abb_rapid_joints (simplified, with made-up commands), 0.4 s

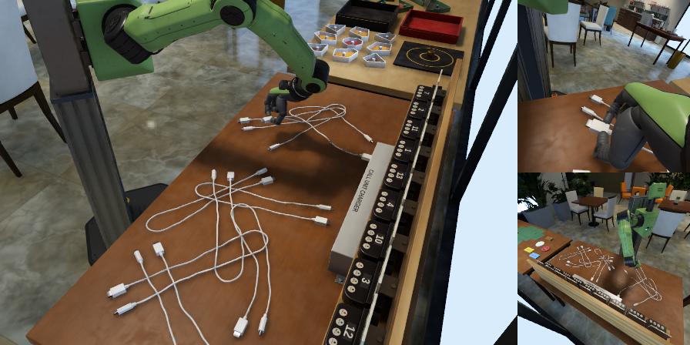R joints -51 139 89 65 70, 409 -312 866, -32 -1 -95, 1 100 -1, 5, tips 18 32 106, 18 61 108, 6 45 63, -10 42 56. Torso joints 570. Base. Camera -4 -1239 1536, 29 70 -65, 93 -37 1
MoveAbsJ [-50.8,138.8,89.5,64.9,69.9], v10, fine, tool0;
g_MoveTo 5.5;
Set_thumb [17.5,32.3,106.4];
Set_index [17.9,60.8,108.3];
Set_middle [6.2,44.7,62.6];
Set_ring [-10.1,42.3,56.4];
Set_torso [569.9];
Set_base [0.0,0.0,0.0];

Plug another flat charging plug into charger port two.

MoveAbsJ [-49.8,138.4,89.3,66.3,70.0], v20, fine, tool0;
g_MoveTo 0.0;
Set_thumb [19.5,49.3,97.4];
Set_index [21.8,43.0,97.1];
Set_middle [6.2,44.7,62.5];
Set_ring [-10.1,43.2,55.4];
Set_base [-0.1,0.0,0.0];
